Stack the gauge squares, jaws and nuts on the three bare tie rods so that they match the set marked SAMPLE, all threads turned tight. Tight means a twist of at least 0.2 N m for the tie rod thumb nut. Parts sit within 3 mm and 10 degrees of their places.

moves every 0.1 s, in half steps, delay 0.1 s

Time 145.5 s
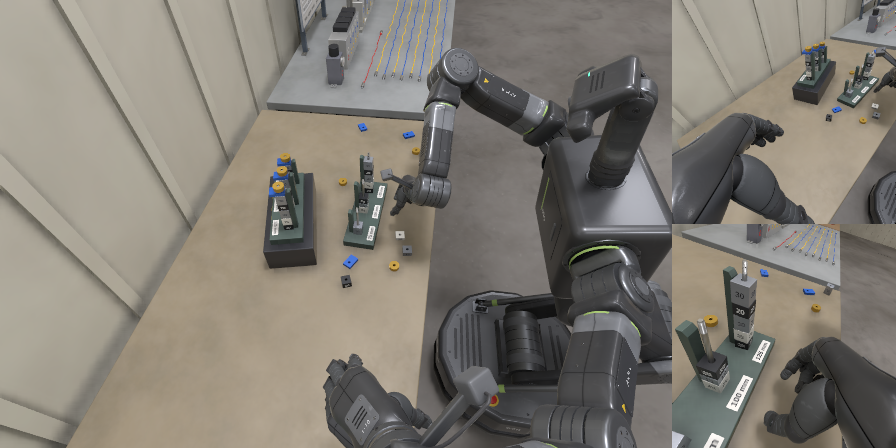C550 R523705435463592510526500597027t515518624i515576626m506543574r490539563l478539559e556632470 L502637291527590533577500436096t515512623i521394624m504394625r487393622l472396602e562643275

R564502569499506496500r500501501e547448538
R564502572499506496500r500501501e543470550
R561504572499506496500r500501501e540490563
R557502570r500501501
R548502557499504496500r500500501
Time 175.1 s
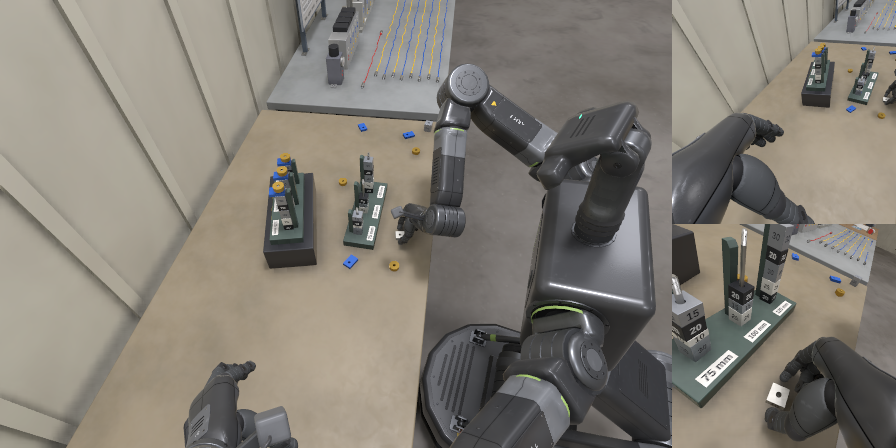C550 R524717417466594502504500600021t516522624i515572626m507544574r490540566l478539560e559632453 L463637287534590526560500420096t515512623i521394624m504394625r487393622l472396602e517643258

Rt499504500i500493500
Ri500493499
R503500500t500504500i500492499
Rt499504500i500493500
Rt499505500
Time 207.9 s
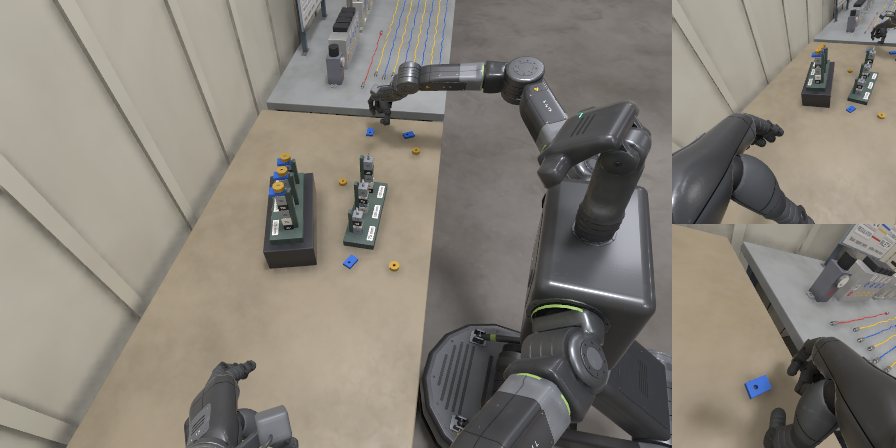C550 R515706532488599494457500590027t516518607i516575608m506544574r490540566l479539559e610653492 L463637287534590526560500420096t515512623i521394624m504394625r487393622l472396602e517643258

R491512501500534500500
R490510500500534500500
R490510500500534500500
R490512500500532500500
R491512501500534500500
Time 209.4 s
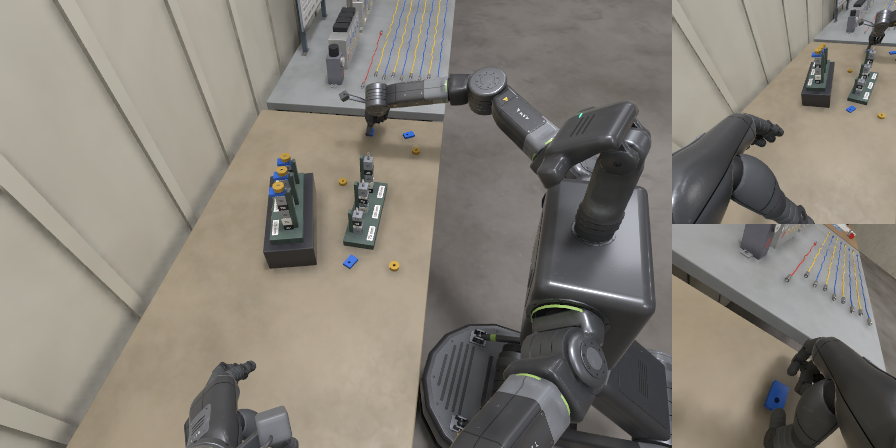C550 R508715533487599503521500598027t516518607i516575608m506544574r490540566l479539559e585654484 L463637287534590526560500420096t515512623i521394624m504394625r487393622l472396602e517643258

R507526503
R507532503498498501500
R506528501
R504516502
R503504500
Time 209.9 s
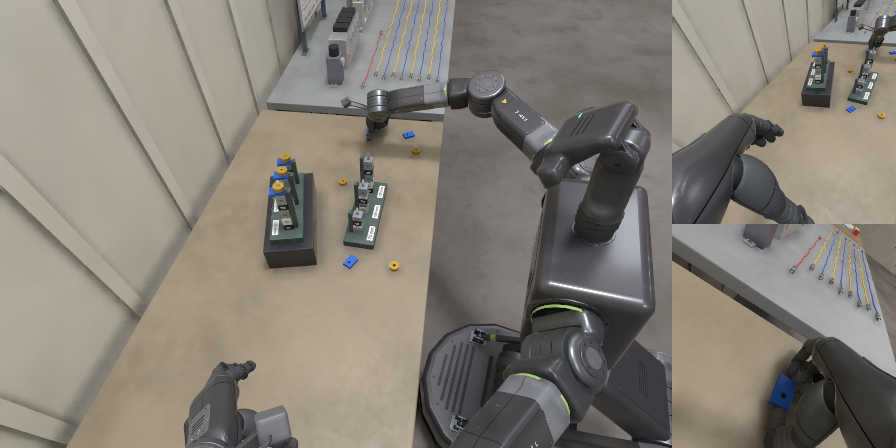C550 R509721533486599502520501598027t516518607i516575608m506544574r490540566l479539559e586657485 L463637287534590526560500420096t515512623i521394624m504394625r487393622l472396602e517643258

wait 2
Rt500503500i500497500
Rt500505500i500495500
hold
Ri500495500
Ri500498500
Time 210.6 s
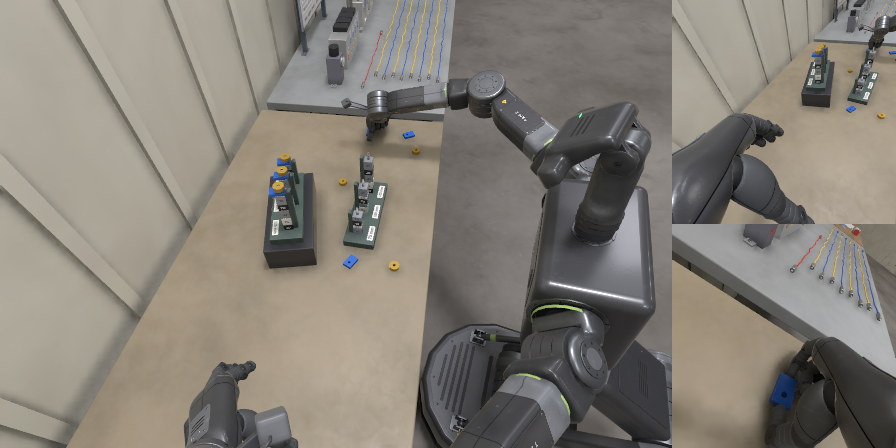C550 R509722533486599502520501598021t516522606i517571608m506544574r490540566l479539559e586657485 L463637287534590526560500420096t515512623i521394624m504394625r487393622l472396602e517643258

Rt500499499i500498499
Rt500501499i501497498m500500498r500500498l500500498
Rt500504499i501495498m500500497r500500497l501500497
Rm500500497
Rt501506499i501494499m500500497r500500497l501501497
Ri501493499m500500497r500500497
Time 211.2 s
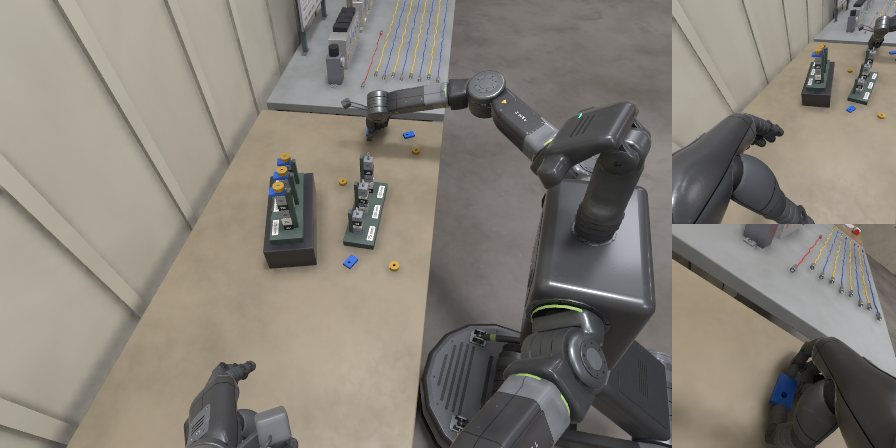C550 R509722533486599502520501598019t517522606i517569607m506544571r490540563l479539557e586657485 L463637287534590526560500420096t515512623i521394624m504394625r487393622l472396602e517643258

Rm500500497l500500498
Rm500500497r500500497l500500498
hold
R503498500500502500500m500500497r500501497l500501498
R503494500500506500500
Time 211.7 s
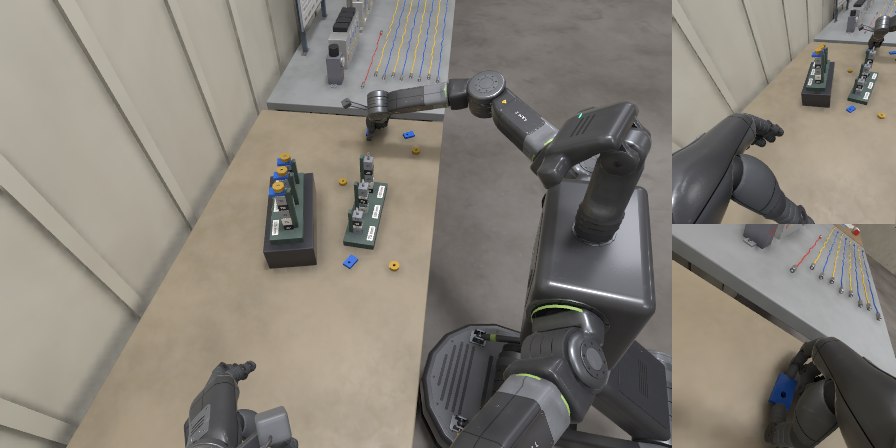C550 R509722533486599502521500598019t517523607i517569608m506544567r490540559l479540553e586657485 L463637287534590526560500420096t515512623i521394624m504394625r487393622l472396602e517643258

R500490500500512500500m500500497l500501498
R500486500500522500500i501493497m500501498r499501498
R502486499500530500500
R502490499500534500500
R502496499500534500500t499505498m500500499r500502499l500501500
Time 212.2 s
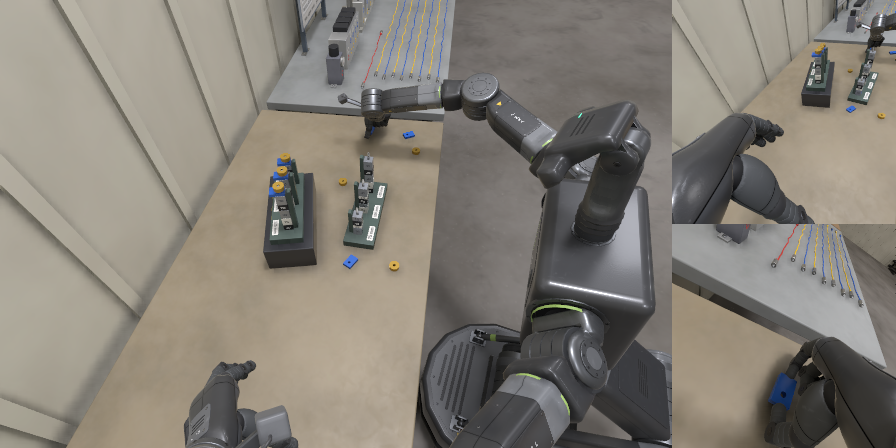C550 R509719533487599505539500592019t517523607i517569608m506545563r490542556l478541551e581657483 L463637287534590526560500420096t515512623i521394624m504394625r487393622l472396602e517643258

R503502500500532500500
R503508500502532499500
R502510499502530499500
R502508499500524500500
R503504500500514500500
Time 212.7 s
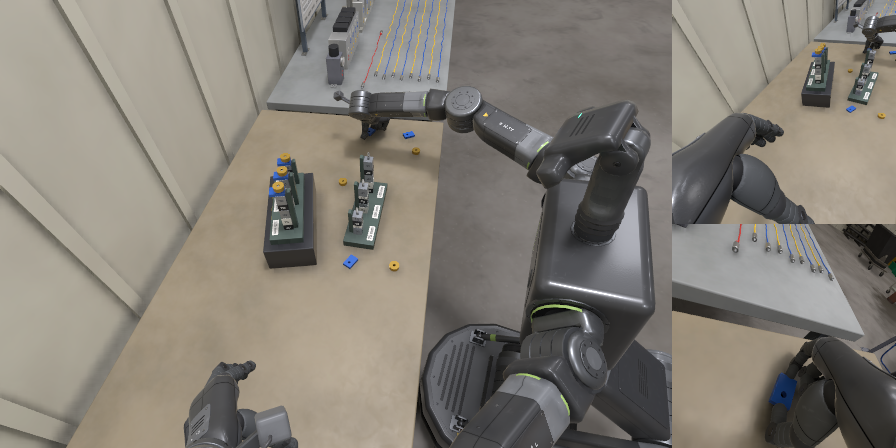C550 R509721533490599509564500577019t517523607i517569608m506545563r490543556l478542551e570662476 L463637287534590526560500420096t515512623i521394624m504394625r487393622l472396602e517643258

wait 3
Rt500504499i501494498
R503498500t500501500i500498500
Rt500499500i500501500
R503496500
Rt500499500
R503494500501498502500
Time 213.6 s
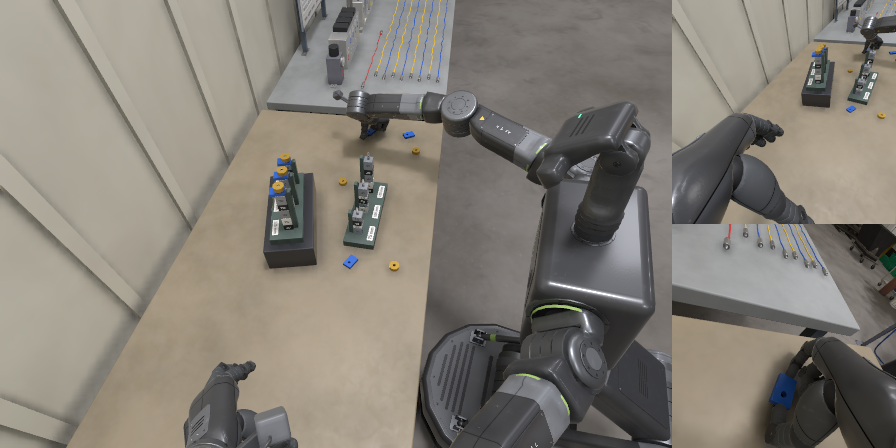C550 R509721533490599509567500574021t517522607i517571608m506545563r490543556l478542551e567663474 L463637287534590526560500420096t515512623i521394624m504394625r487393622l472396602e517643258

R503496500501494502500
R504496502498488501500
R503496500498476501500
R503494500500466500500
R504492502500462500500t500500499e543472526
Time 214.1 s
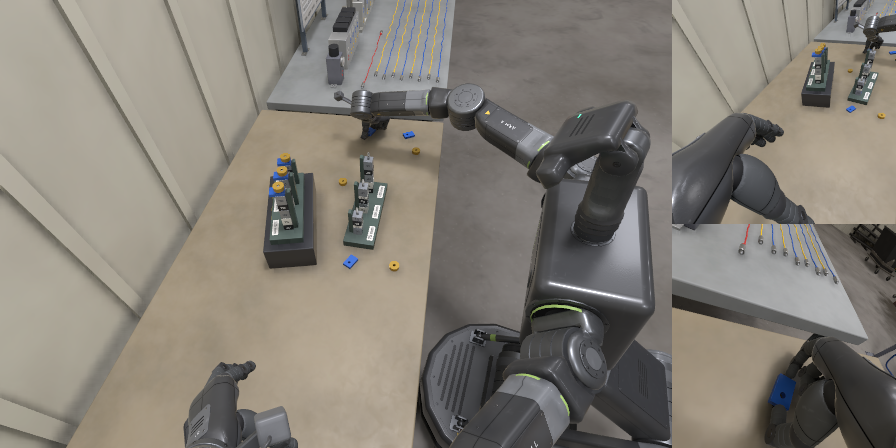C550 R509721533489599508556500583021t517522607i517571608m506545563r490543556l478542551e572661477 L463637287534590526560500420096t515512623i521394624m504394625r487393622l472396602e517643258

R503492500498462501500e542478524
R503492500498464501500i500501500m500500501
R503492500500464500500t500501500m500499505r500499502l500500503
R503490500500462500500m500499506r500498506l501498505
R503490500500462500500m500500506r500498504l500499503
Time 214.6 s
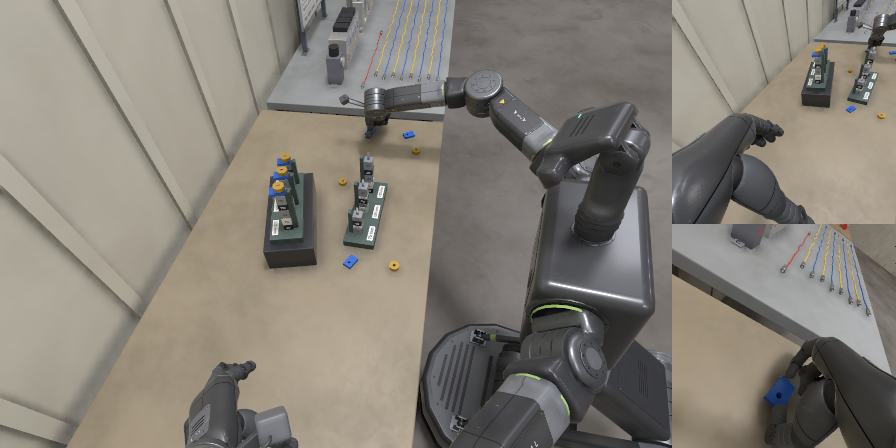C550 R509719533487599503524500597021t517522606i517571608m506544565r490543557l478542552e583656484 L463637287534590526560500420096t515512623i521394624m504394625r487393622l472396602e517643258

R503492500501464502500m500500506r500497504l501498504
R501492502500464503500m500500505r500498504l500499504
R501492502498464501500m500500504
R503492500500462500500m500500502
R503492500500462500500r500500502l501500501
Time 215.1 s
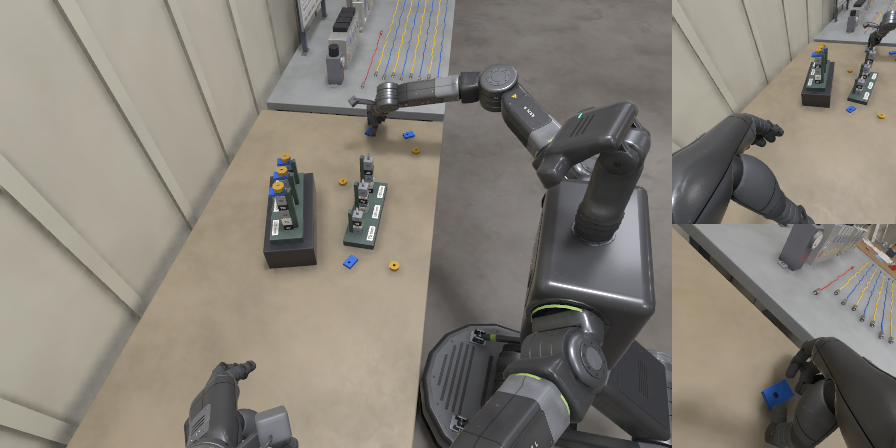C550 R509717533487599498489500599020t517523606i517572608m506544573r490539564l478539559e593655488 L463637287534590526560500420096t515512623i521394624m504394625r487393622l472396602e517643258

R503490500498464501500r500501501
R503490500498464501500r500501501
R501492502501462502500r500501501
R500492500501462502500
R502492499500464500500
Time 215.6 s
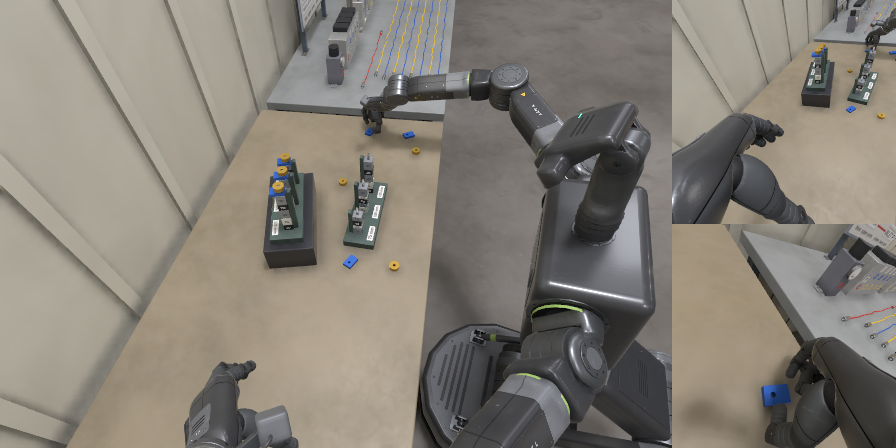C550 R509715533488599494455500589020t517523606i517572608m506544574r490540566l479539559e601656490 L463637287534590526560500420096t515512623i521394624m504394625r487393622l472396602e517643258

R502492499498464501500
R502494499498464501500
R502498499500468500500
R500500497500472500500
R503502498500484500500
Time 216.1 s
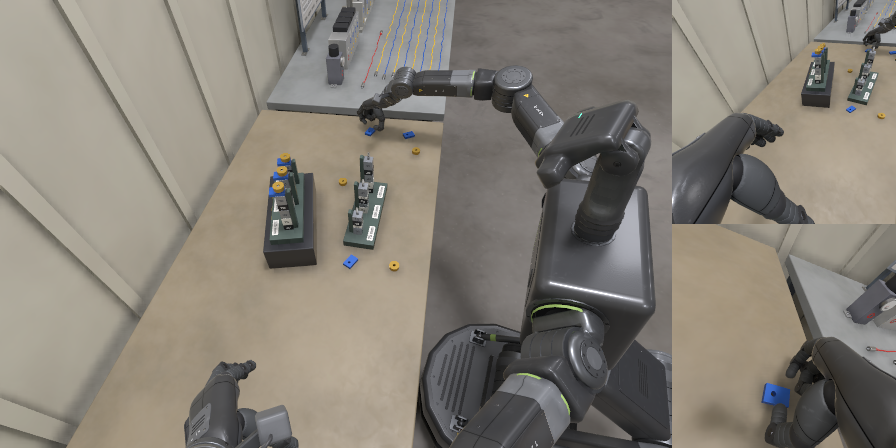C550 R509715533491599490429501570020t517523606i517572608m506544574r490540566l479539559e604659491 L463637287534590526560500420096t515512623i521394624m504394625r487393622l472396602e517643258

R502498499
hold
hold
R501500502500492500500
R501504502501482502500
R498506501501480502500
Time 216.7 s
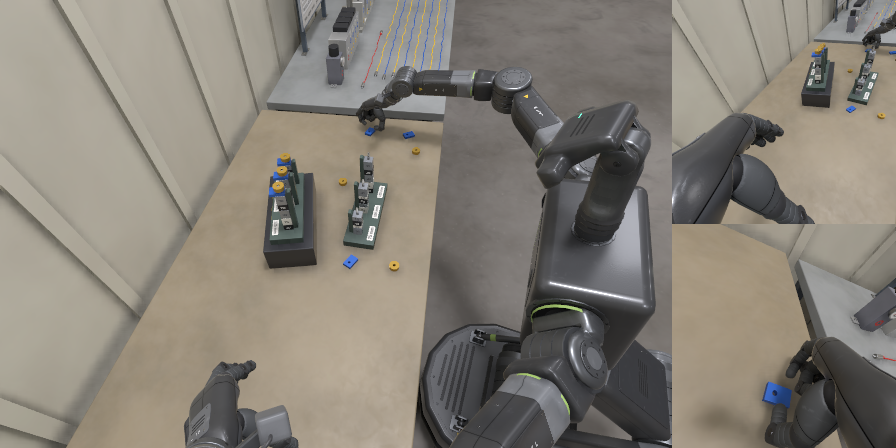C550 R509715533491599489424501565020t517523606i517572608m506544574r490540566l479539559e604660492 L463637287534590526560500420096t515512623i521394624m504394625r487393622l472396602e517643258

R500506503500482500500
R500512500500488500500
R502520499
R502522499
R502520499
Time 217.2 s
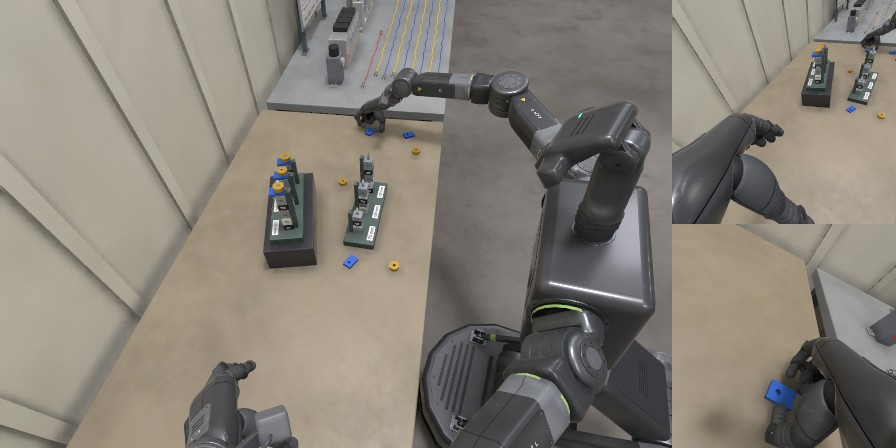C550 R508719533493599489416500554020t517523606i517572608m506544574r490540566l479539559e603663492 L463637287534590526560500420096t515512623i521394624m504394625r487393622l472396602e517643258

R502512499
hold
hold
Rt500505500i500495500
hold
Ri500495500
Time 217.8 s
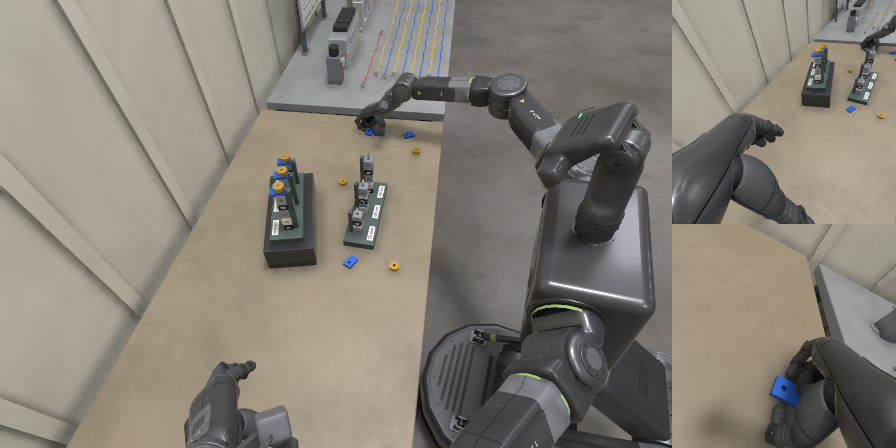C550 R508722533492599489416500555019t517523606i517571608m506544574r490540566l479539559e603664492 L463637287534590526560500420096t515512623i521394624m504394625r487393622l472396602e517643258

Ri501495500
Ri501495500
Rt501501500i501495500
Rt500499500i500499500
Rt500501499i500498498m500500499r500500499l500500499
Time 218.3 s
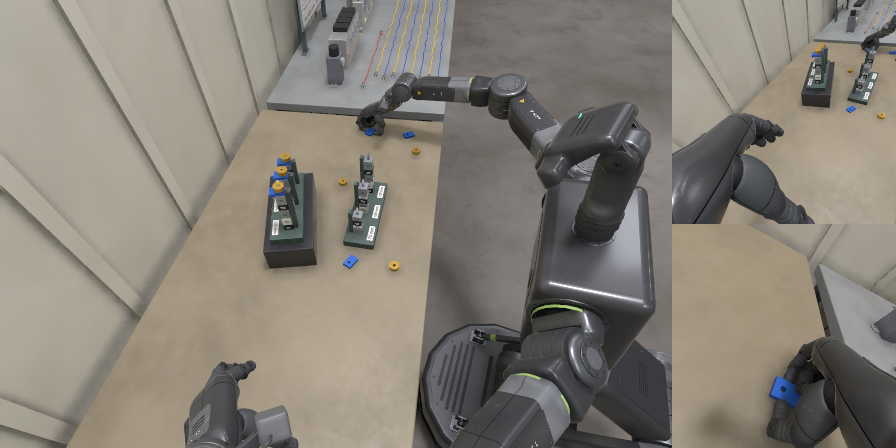C550 R508722533492599489416500555011t517527606i518564608m506544574r490540566l479539559e603664492 L463637287534590526560500420096t515512623i521394624m504394625r487393622l472396602e517643258

Rt500504498i500496497m500500497r500500497l500500497
Rt501505498
Rt501506498i501494498m500500497r500500497
Rt500505499m500500497r500500497l501501498
Rm500500497l501501498
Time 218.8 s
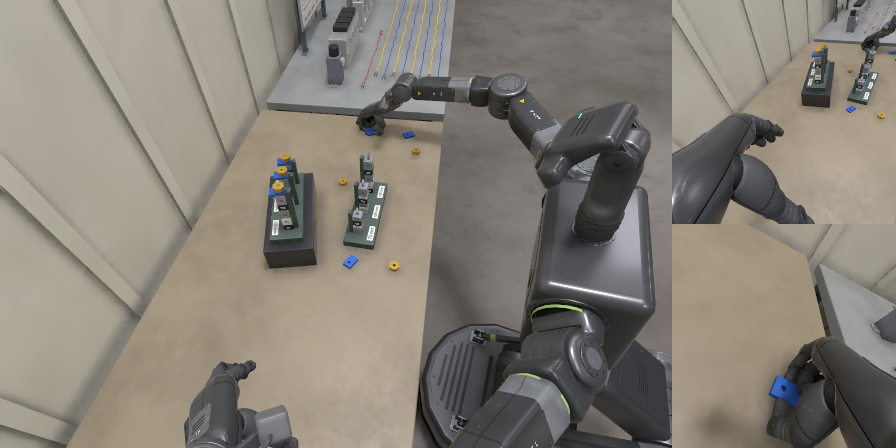C550 R509722533492599489416500555010t518529606i518564607m506544571r490540563l479539557e603664492 L463637287534590526560500420096t515512623i521394624m504394625r487393622l472396602e517643258

Rm500500497r500500497l501501498
Rm500500497r500500497l500500498
hold
R501494502500502500500i501493497m500500497r500501497l500500498e496490498
R500486500500506500500
